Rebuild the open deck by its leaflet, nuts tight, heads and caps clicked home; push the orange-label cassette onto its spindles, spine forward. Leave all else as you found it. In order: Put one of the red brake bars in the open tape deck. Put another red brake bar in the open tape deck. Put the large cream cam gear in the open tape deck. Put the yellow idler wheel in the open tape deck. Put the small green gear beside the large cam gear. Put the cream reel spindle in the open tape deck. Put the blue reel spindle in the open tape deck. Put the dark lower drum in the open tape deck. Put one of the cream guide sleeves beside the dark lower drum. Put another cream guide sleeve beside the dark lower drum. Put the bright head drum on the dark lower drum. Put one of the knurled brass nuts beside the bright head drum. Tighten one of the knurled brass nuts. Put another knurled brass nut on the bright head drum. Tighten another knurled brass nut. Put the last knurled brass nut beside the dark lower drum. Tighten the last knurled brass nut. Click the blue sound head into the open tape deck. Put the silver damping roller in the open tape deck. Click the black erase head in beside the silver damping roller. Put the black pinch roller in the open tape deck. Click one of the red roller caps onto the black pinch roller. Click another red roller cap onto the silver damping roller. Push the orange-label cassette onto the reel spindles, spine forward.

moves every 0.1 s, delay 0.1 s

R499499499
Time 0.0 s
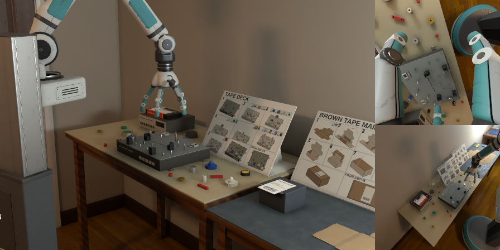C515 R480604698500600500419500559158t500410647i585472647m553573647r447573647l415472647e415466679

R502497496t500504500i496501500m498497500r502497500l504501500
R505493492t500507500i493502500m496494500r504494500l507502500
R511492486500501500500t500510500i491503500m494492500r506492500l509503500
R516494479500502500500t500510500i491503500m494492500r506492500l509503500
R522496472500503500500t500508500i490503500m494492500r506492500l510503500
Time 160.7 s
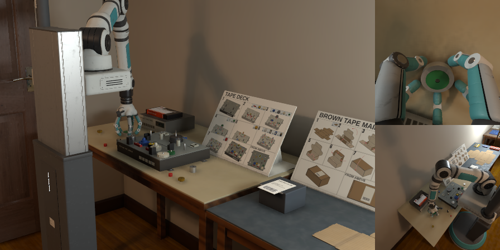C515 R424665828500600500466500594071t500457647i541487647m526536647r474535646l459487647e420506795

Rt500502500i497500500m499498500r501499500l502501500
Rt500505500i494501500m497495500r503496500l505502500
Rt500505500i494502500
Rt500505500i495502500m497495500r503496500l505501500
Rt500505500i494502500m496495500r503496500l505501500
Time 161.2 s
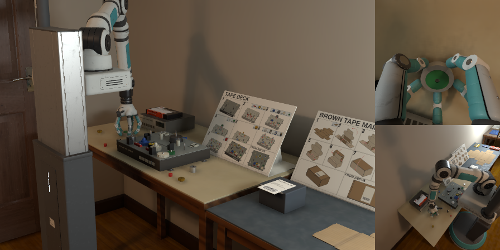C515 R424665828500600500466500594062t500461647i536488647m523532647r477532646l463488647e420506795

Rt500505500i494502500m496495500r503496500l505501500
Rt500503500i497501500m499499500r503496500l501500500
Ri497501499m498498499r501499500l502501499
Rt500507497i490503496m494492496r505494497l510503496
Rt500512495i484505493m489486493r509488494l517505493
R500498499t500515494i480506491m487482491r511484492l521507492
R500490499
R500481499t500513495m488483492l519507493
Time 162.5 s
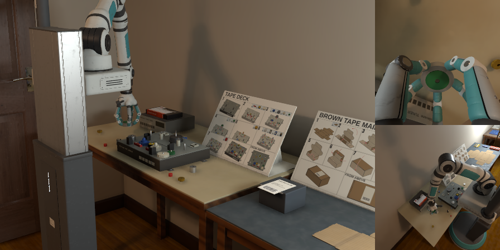C515 R424651827500600500466500594053t500466646i532490646m521528647r480528646l466489646e419494789

R505477493
R508480491
R510483488
R512486486
R514488485
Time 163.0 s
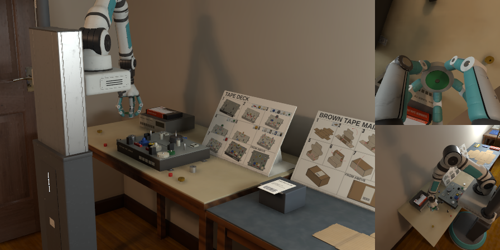C515 R428639824500600500466500594053t500466646i532490646m521528647r480528646l466489646e421484781

R516491483
R518494480
R522497475
R527498471
R532499466
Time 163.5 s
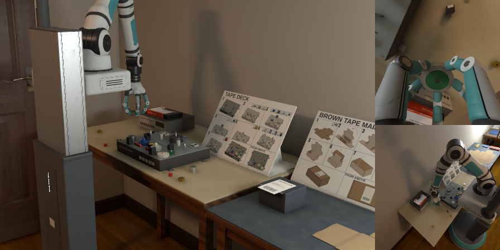C515 R438635814499600500466500594053t500466646i532490646m521528647r480528646l466489646e426479775

R536499463
R537499461
R537499461
R537499461500500499500i480504492m487484492l518508492
R537499461
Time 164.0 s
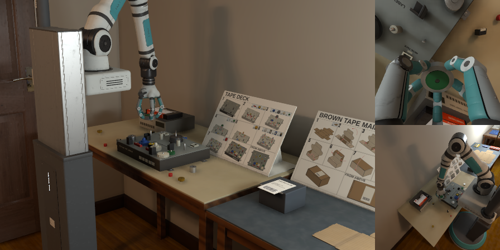C515 R457635794499600500466500594053t500466646i532490646m521528647r480528646l466489646e440476765

R536499461
R536499461
R534499464
R530500468
R526501473
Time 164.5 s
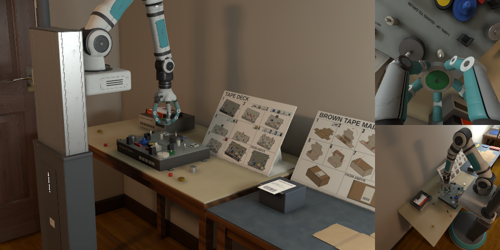C515 R477635774500600501466499594053t500466646i532490646m521528647r480528646l466489646e453476753

R522502477
R516504483
R510505488
R505503494
hold
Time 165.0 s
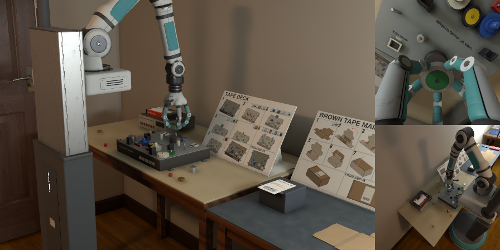C515 R488637763500600500466500594053t500466646i532490646m521528647r480528646l466489646e461478746

hold
hold
hold
R500500499
R500502499
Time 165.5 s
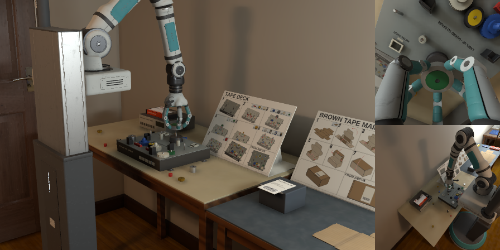C515 R488638763500600500466500594053t500466646i532490646m521528647r480528646l466489646e461478746

R499504498
R499504498
R500504499
R500505499
R499505499i481504492m486485492r511484492l518507493
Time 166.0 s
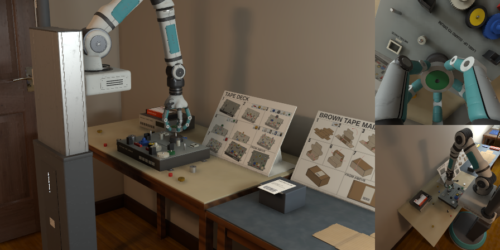C515 R488641762500600500466500594053t500466646i532490646m521528647r480528646l466489646e463480747

R499504499
R500504499
R500505499
R500505499
R500504499
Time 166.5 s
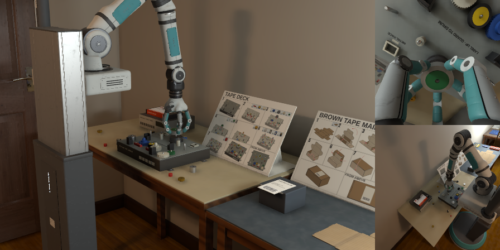C515 R488644762500600500466500594053t500466646i532490646m521528647r480528646l466489646e465483749

R500504499
R499504499
R499504499
R500505499
R500504499
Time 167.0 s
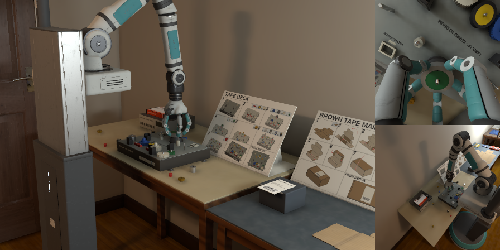C515 R488647762500600500466500594053t500466646i532490646m521528647r480528646l466489646e467485750

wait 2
Rt500508497i488503496m492491496r507490496l511505496
Rt500501500i498500500m499498500r501498500l502501500
Rt500499500i501500500m500501500r500501500l499500500
hold
Rt500499500m500501500r500500499
Ri501499500m500501500r499500500l499500500
Rt500496500i504498500m502503500r498503500l496499500
Rt500494499i507497499m503505499r496505500l494498499
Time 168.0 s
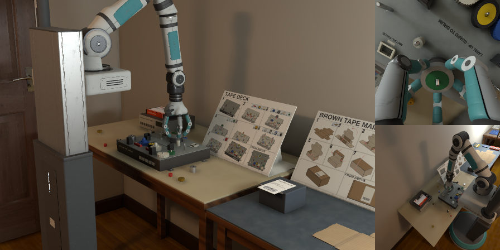C515 R488647762500600500466500594058t500464647i534489647m522530647r478530646l464488647e467486750

Rt500495500i505498500m503504500l496499500
Rm501502500r498502500l499500500
R500497500
R500491500
R500486502
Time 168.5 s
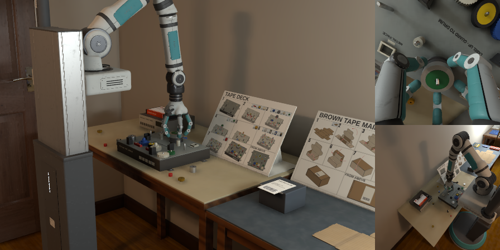C515 R488647763500600500466500594068t500458647i540487647m525534647r475534646l460487647e467486750

R500485505
R501488509500501500500
R502491512500502500500
R502494514500502500500
R503496516500503500500
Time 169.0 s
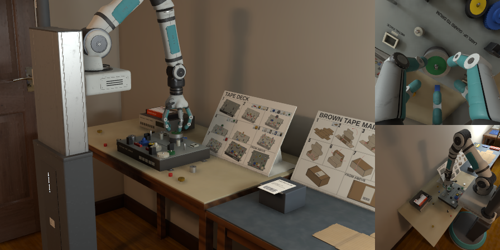C515 R489641767500600500468500595068t500458647i540487647m525534647r475534646l460487647e463481750

R504498517500503500500
R505499515501503500500
R507499514501503500500
R510499514500503500500
R514499514500503500500
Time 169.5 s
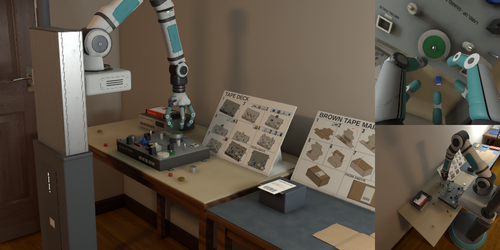C515 R492640777500600500473500596068t500458647i540487647m525534647r475534646l460487647e461482754

R517499514500504500500
R519499513500504500500
R521499513501504500500
R523499512501505500500
R526500513500506500500
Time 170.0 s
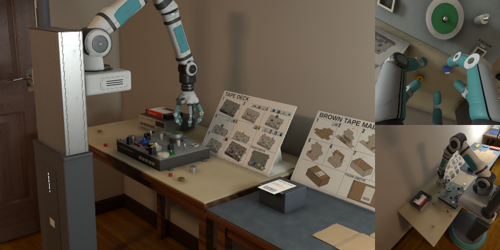C515 R502640785500600500481500598068t500458647i540487647m525534647r475534646l460487647e464486756

R528500513500505500500
R526500512500505500500
R523501510500504499500
R521502509501503499500
R518504508501503500500
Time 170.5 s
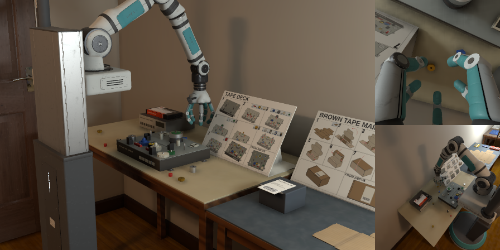C515 R516641792500600500490500599068t500458647i540487647m525534647r475534646l460487647e469493758

R515505507500503500500
R512507505
R508509503
R505509501
R502505500
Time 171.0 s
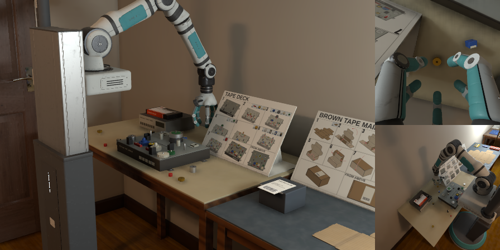C515 R523645795500600500493500600068t500458647i540487647m525534647r475534646l460487647e473500760

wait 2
Rt500501500i499501500m499499500l501500500
Rt500505500i495502500m497496500r503497500l504501500
Rt500508500i492503500m496493500r505494500l507502500
Rt500510500i490503500m494491500r506492500l510503500
Rt500511500i489503500m494491500r507491500l511504500
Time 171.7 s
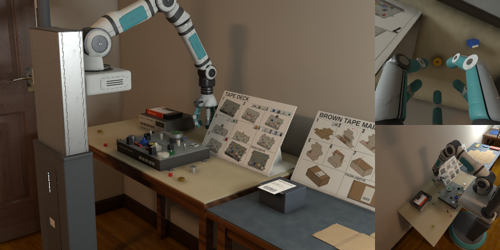C515 R524646795500600500493500600061t500462647i536489647m522531647r477532646l463488647e473502760

Rt500505500i494502500m494491500r507491500l511503500
Rt500505500i494502500m497496500r503496500l505502500
Rt500504500i496501500m497497500r503496500l504501500
Rt500504499i495502498m497497498r502497499l504501498
Rt500501500i498500500m499499500r500499500l501500500
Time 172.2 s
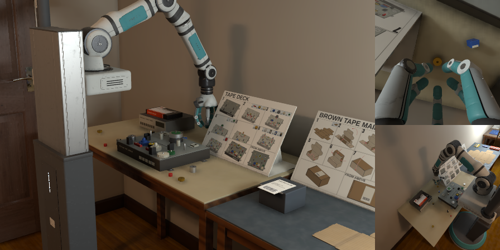C515 R524646795500600500493500600037t500473647i525492647m516521647r484522646l475492647e473502760

Rt500501500r500499500
Ri500500501l500500501
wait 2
R499509499m500499500
R499519499
R500526499
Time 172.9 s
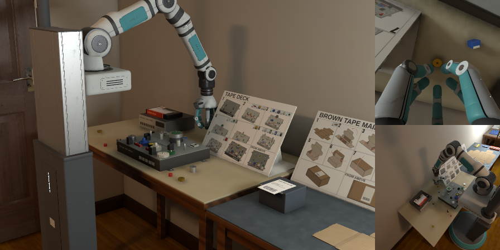C515 R523649795500600500493500600033t500476647i523492647m515520647r485520646l477492647e474503761

R500529499
R499528499
R500523499
R500517499
R500511499
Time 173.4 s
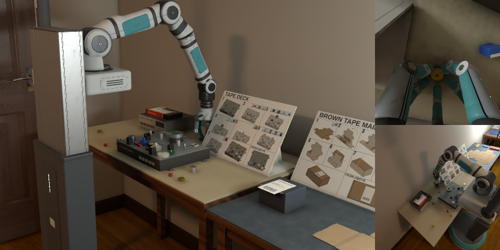C515 R524663795500600500493500600033t500476647i523492647m515520647r485520646l477492647e478514763

R499505499
R500501499
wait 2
Rt500502500i497501500m498498500r501499500l502501500
Rt500505500i494502500m497496500r503497500l505502500
Rt500505500m496496500l505502500
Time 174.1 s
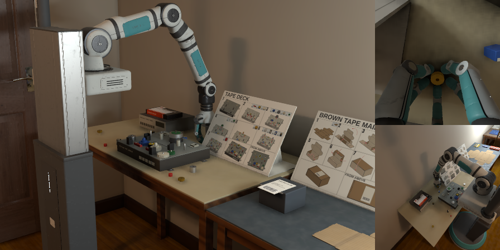C515 R524666795500600500493500600032t500476647i523493647m514519647r485520646l477492647e479517764

Rt500505500i494502499m496495500r503496500l505502500
Rt500505500i494502499m496495499r503496500l506502499
Rt500501500i499500499m499499499r503496500l501500499
Rt500502499i496501498m497496498r502497499l505501498
Rt500506496i490503495m494491495r505493495l510503495
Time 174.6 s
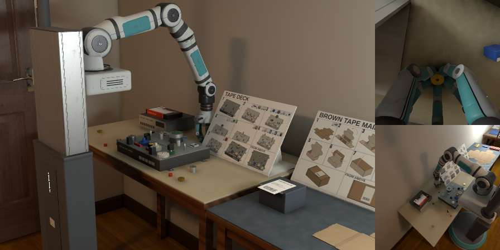C515 R524666795500600500493500600022t500482647i517494648m511515648r488516647l482494647e478517764

Rt500510494i485505492m491487492r507490492l514505492
R499499499t500507496i489504494m493491494r505493495l510504494
Rl510504495
Ri489503494
hold
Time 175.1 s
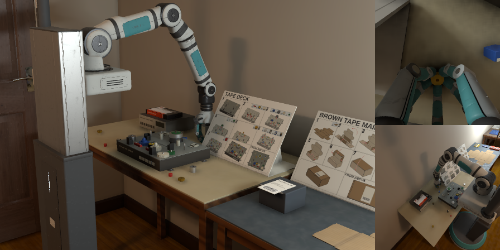C515 R524666795500600500493500600020t500482646i517495647m510515647r489515646l483494647e478517764

hold
R500491499
R500482499
R500474499
R499472498t500507497i489502494m494490494r506492495l511504494
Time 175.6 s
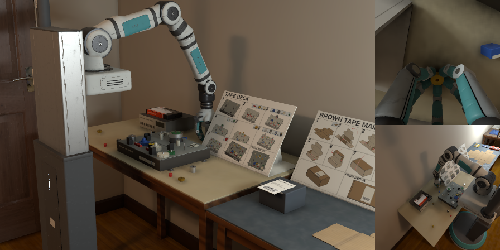C515 R524662795500600500493500600020t500482646i516495647m510515647r489515646l483494647e478514763

R498474498
R496477498l512505494
R495479497t500508496i488503494
R495481496500498500500m493490494r507492495
R492484495500494500500l513504493
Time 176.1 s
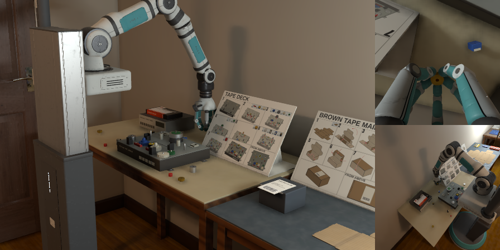C515 R522649795500600500493500600020t500482646i516494647m510514647r489515646l483495647e474503761

R490485494500490500500r507491495
R488487494500487500500t500509495i487503493m492490493r506491494
R486488493500486500500i487504493m492489493
R484491491500485500500
R483493490500484501500i486504492r507490494l513504492
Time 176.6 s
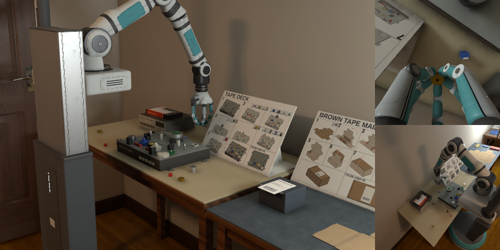C515 R517642792500600500474500596020t500482646i516494647m511514647r489515646l483495647e469494758

R481495490500481501500
R477496488500478500500l513504493
R473498486500474500500t500509495m491488492l514505493
R470499484500470500500
R469499484500468500500
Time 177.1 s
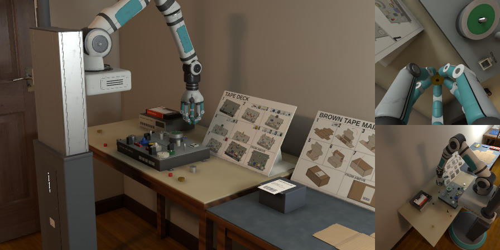C515 R505639786500600500438500579020t500482646i516495647m510514647r489515646l483494646e465488757

R469499484500468500500
R468500483500468500500
R467499483500468500500
R467499483500469501500
R468500483500470501500
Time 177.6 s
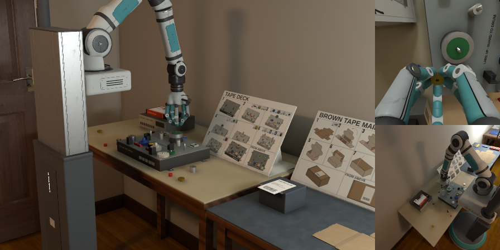C515 R487639778501600500404500528020t500482646i516495647m510514647r489515646l483495647e459481755

R471502485500474500500
R475503487500480500500
R481504490500487500500
R487505492500493500500
R493503495
